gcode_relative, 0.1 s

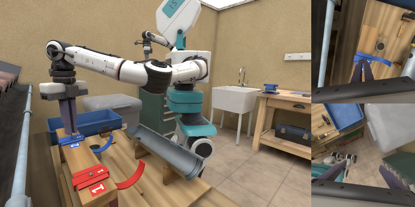R 261 -355 422, 0 0 -100, 0 -100 0, 128. L 548 419 220, 0 0 -100, -56 -83 0, 8. Base. Camera 302 930 438, -9 -97 -24, -100 9 1

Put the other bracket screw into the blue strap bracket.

T2 G91 G1 X0.5 Y0.2 Z-1.5 A0.0 B0.0 C0.0 S7.3
